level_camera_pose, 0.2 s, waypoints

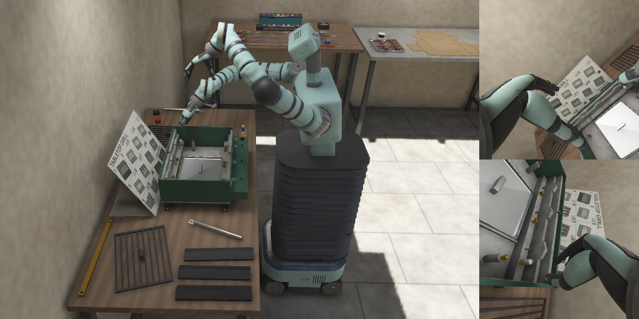R -253 992 1623, -36 91 19, -54 -4 -84, 12, tips 13 22 104, 13 57 105, 5 37 62. L -144 667 1437, 0 100 0, 100 0 -2, 81, tips 13 10 103, 18 -89 104, 3 -90 105. Base. Camera 1176, 1 59 81, 100 -1 0
R437748656464591519446496416012t500500500i500500500m500500500 L464667609500600500600500498081t500500500i500500500m500500500 B500500500

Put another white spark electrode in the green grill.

R464747672459591496504498400013 L464667609500600500600500499081 B501500500
